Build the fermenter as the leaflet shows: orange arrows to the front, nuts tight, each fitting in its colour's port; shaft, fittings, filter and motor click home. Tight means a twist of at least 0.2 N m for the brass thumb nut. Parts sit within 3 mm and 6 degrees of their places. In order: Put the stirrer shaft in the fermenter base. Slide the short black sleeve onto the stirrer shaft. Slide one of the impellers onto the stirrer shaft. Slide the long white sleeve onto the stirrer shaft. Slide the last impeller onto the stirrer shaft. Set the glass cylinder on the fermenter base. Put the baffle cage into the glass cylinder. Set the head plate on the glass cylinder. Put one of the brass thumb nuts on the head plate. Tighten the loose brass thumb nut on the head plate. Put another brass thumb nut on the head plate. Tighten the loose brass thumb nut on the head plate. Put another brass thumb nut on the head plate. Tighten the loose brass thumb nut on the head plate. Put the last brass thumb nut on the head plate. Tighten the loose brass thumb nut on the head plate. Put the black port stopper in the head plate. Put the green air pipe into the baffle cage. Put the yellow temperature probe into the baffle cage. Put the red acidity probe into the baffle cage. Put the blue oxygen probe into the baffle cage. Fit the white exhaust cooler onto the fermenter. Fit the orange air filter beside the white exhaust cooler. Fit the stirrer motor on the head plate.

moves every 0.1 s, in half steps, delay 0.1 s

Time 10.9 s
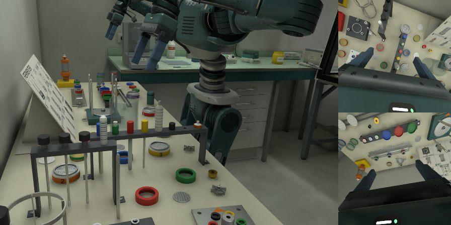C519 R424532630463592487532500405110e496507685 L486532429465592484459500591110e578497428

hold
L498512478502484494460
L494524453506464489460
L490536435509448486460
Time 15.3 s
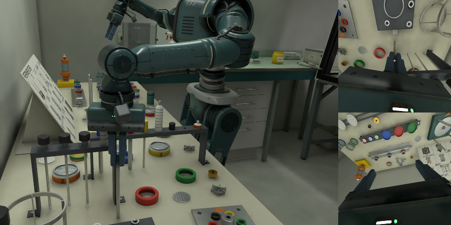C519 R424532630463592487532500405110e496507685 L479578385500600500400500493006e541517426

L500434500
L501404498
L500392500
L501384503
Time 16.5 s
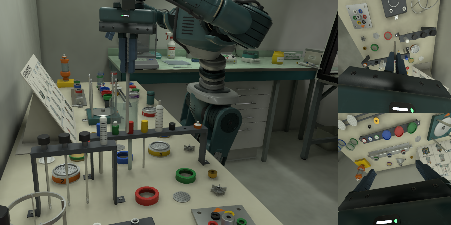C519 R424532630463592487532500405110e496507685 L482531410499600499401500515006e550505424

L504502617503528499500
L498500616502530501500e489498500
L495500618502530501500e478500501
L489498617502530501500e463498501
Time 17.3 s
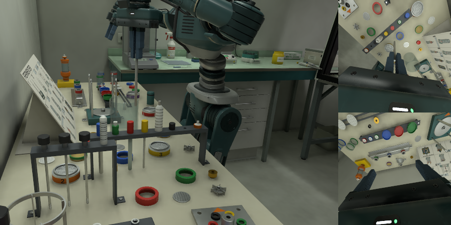C519 R424532630463592487532500405110e496507685 L479530458500600499417500555006e538501425

L469498612502530501500e414464524
L466498609502530501500e412468530
L463498608502530501500e409466539
L457498606501530498500e406464548
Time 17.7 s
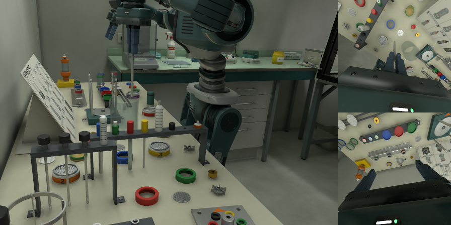C519 R424532630463592487532500405110e496507685 L472530482499600499431500572006e519494431

L453496604500530500500e403472560
L449496603502530501500e408484566
L448498602502530501500e414490571
L443498598502530501500
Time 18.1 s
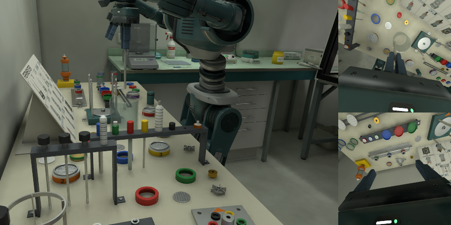C519 R424532630463592487532500405110e496507685 L462529504500600500448500586006e499489445

L439498597500530500500
L438496594500530500500
L434498593499528502500
L431504590501528503500
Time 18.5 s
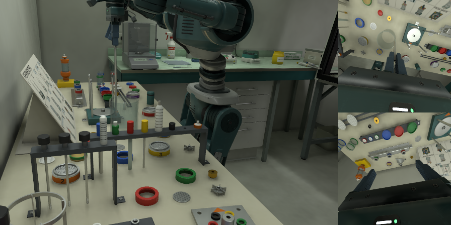C519 R424532630463592487532500405110e496507685 L449529524501600500468501595006e484488464

L432514586502528501500
L439536578502524501500
L448560566500520500500
L465584543499514502500
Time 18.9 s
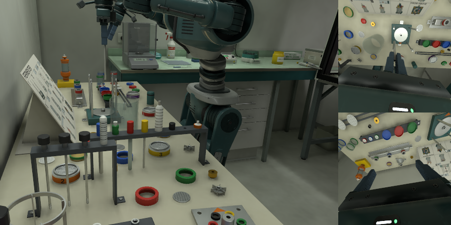C519 R424532630463592487532500405110e496507685 L435534542500600500486500599006e476491483

L482600521
L492600504502502501500
L498588499
L501566498
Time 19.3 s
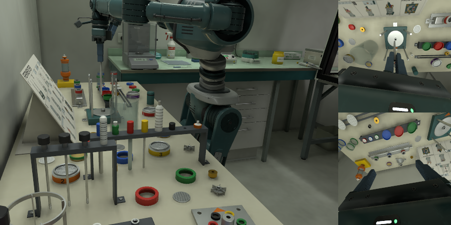C519 R424532630463592487532500405110e496507685 L431554546500600500491500600006e475501486

L500546500
L500524500
hold
hold
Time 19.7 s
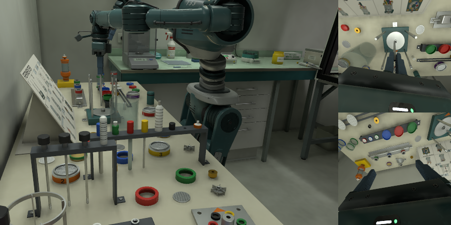C519 R424532630463592487532500405110e496507685 L431562546500600500491500600006e475505486

hold
hold
L504510506
L509522512501500498500
L509528510
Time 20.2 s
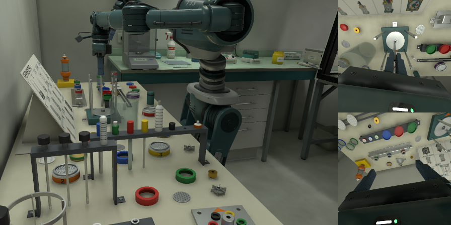C519 R424532630463592487532500405110e496507685 L432565547500600500491500600006e475506486

L503524503
L500514500
hold
hold
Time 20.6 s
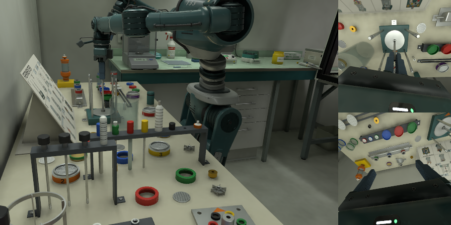C519 R424532630463592487532500405110e496507685 L433568548501600500491500600006e475507487

hold
L500508500
L500518500
L500524500
L500524500
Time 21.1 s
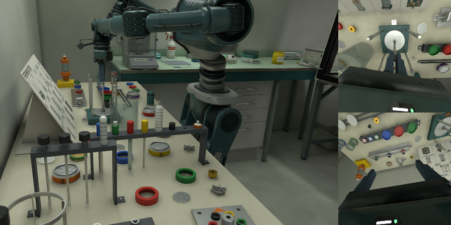C519 R424532630463592487532500405110e496507685 L433571547501600500491500600006e476509487

L502528501
L502536501
hold
L503534499
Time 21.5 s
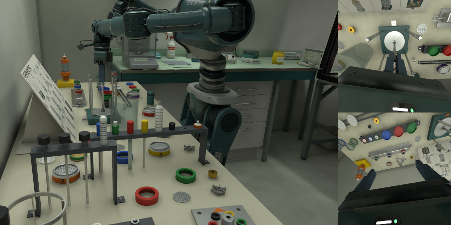C519 R424532630463592487532500405110e496507685 L433571548499600500491500600007e476509487

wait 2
L502520501
L503510499
L503502499
L502496501
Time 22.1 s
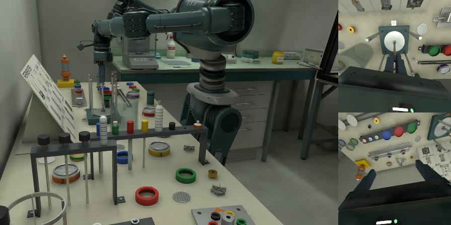C519 R424532630463592487532500405110e496507685 L433571547500600500491500600006e476509487

L502494501
hold
hold
L502496501501500498515
L502498501
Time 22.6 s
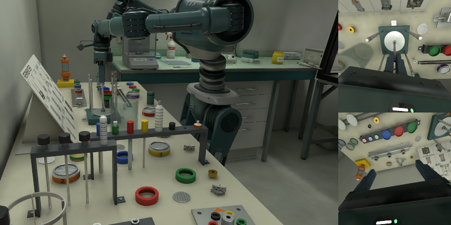C519 R424532630463592487532500405110e496507685 L433571548500600500491500600012e476509487

hold
hold
hold
hold
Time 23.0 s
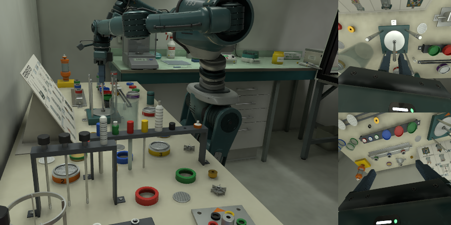C519 R424532630463592487532500405110e496507685 L433571548500600500491500600021e476509487

R499510508501518498460 L501476498
R498520516502536494460 L500448496
R498528523501552492460 L504436482499494502500
R499532525501564492460 L517442466499484502500
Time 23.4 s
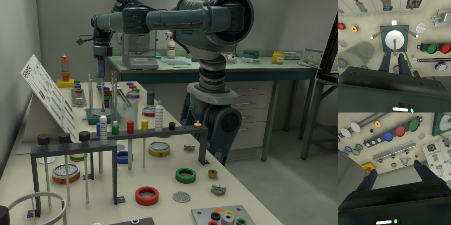C519 R423536633464593496510499400092e495506684 L433562546500600500490500599021e476504485

R500534528501568492460 L531456439500472500500
R501534526501568492460 L542468415500464500500
R501534526498568493468 L548478405499460497500
R501534526496570492500 L548480403499458497500
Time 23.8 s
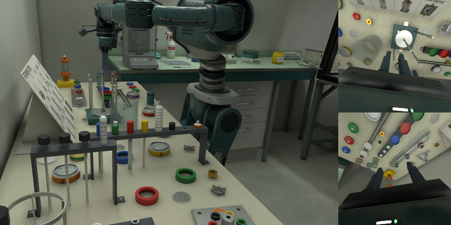C519 R423543638472595512461500408056e491503684 L441555530500600500466500594021e481501468

R501534526496570492500 L549480403500458500500
R502534524494568493500 L549480403500458500500
R502534522493568495500 L548480403500458500500
R502534522493568495500 L548480403499458497500
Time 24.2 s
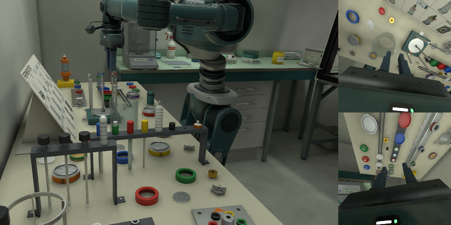C519 R424550643485597519421499439042e488501683 L452550510499600500439500579021e494499449

R502534522493568495500 L548480403499458497500
R501532522492570497500 L548480403500458500500
R501534522492570499500 L548480403500458500500
R501534520493568502500 L548478405498458499500
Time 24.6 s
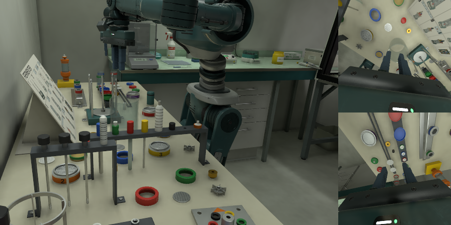C519 R424557648497598517401500485042e486501682 L462546489500600500418499557021e512498434

R499536521492568504500 L548480405499458497500e593490455
R499536521492568505500 L548480405499458497500e595490462
R499536519492568505500 L548480403500458500500e598492470
R499538519493568506500 L550478405500458500500
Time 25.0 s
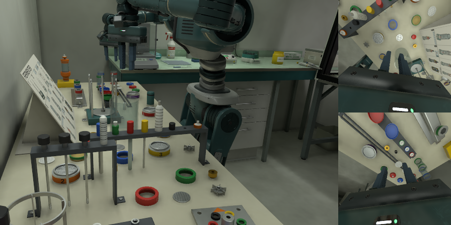C519 R424565652502599512406498535042e488502682 L473541469500600500404500529021e533496426

R498540518493568506500 L550480403498458499500
R498544518492568505500 L548480405498458499500
R497548520492568505500 L548478405498458499500
R497554520493568506500 L547478407500460500500
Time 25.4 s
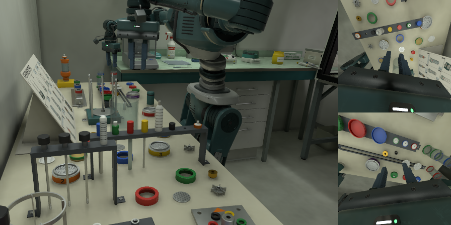C519 R423574656502600505435498576042e489502683 L483537449500600500400500498021e552497424

R498570518493562506500 L542482413500464500500
R496586516494554504500 L535486428499468497500
R498590510497532503500 L526488446499476497500
R499582504499512502500 L518492462498484499500
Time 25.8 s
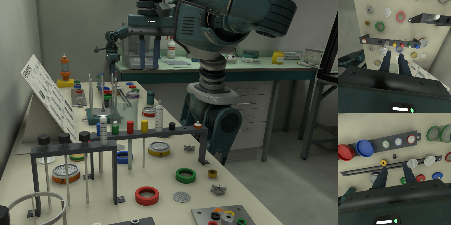C519 R423591659500600500467500594042e486503682 L491533434501600500403501475021e562498424

R500564500 L509496480
R501544498 L503500492500498500500
R500522500 L500500500
R500506500
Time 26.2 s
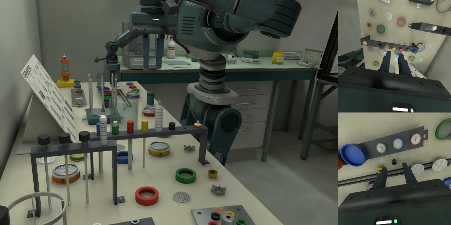C519 R422601659500600500468500595042e481503679 L493533431501600500404501472021e564498425

hold
hold
R500500500
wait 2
R503516499
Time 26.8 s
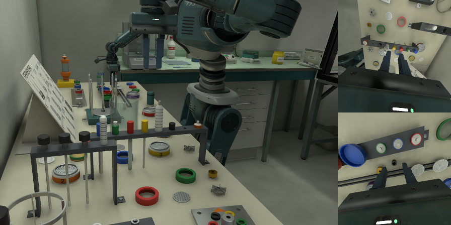C519 R423601659500600500468500595042e481503679 L493533431501600500404501472021e564498425

R503534497498498499500
R503542497
R502538501
R500530500
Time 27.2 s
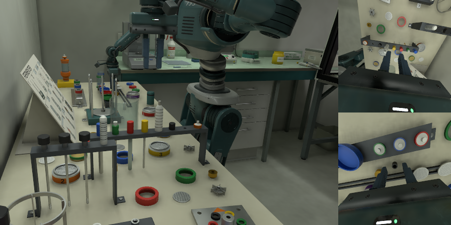C519 R423609659500600499467501594042e477505677 L493533431501600500404501472021e564498425

R500524500e492514493
R501514498
hold
hold
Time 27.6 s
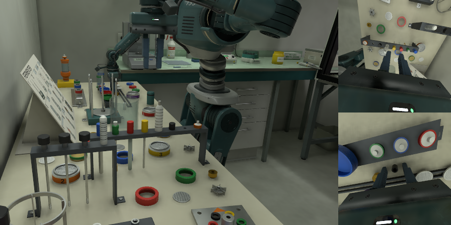C519 R423612659500600500467500594042e475507676 L493533431501600500404501472021e564498425

hold
hold
R497498501
R497496501
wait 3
